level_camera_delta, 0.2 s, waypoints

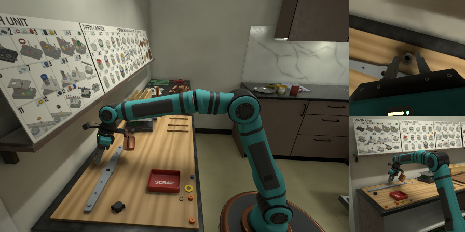R -350 526 679, -36 92 -16, -41 0 91, 44. Camera 579, 1 42 91, 100 -2 0

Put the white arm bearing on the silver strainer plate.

R500502500500500499500
